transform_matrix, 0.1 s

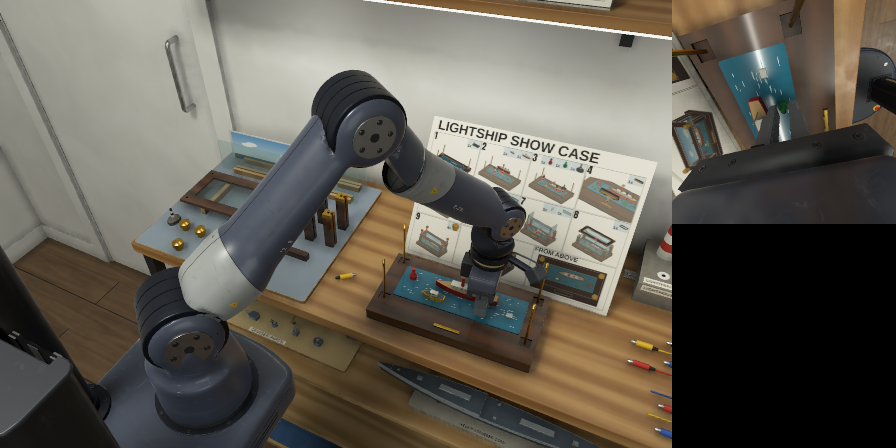R 451 -330 53, -1 0 -100, -100 -7 0, 17. Base. Camera -265 -458 877, 65 39 -66, 47 -88 -6
matrix: 0.069 -0.998 -0.005 0.451 -0.998 -0.069 0.004 -0.330 -0.004 0.005 -1.000 0.053; gripper: 0.017
base: 0.000 0.000 0.000

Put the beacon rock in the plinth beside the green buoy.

matrix: 0.070 -0.998 -0.005 0.451 -0.998 -0.070 0.003 -0.330 -0.004 0.004 -1.000 0.061
base: 0.000 0.000 0.001
